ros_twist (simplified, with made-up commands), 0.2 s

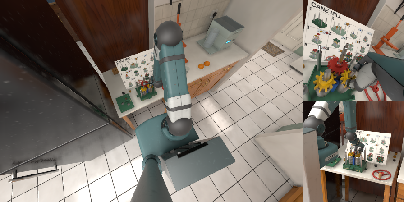R 514 -30 155, 12 23 -96, 89 -45 1, 14, tips 14 27 124, 16 65 125, 6 45 63. Base. Camera -2 151 929, 41 -15 -90, -35 -94 0

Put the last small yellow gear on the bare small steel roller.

twist: {linear: {x: -0.001, y: -0.001, z: -0.012}, angular: {x: 0.00, y: 0.00, z: 0.00}}
gripper: {position: 0.000}
thumb: {thumb_x: 0.000, thumb_y: 0.000, thumb_z: 0.000}
index: {index_x: 0.000, index_y: 0.000, index_z: 0.000}
middle: {middle_x: 0.000, middle_y: 0.000, middle_z: 0.000}
cmd_vel: {linear: {x: 0.000, y: 0.000}, angular: {z: 0.00}}
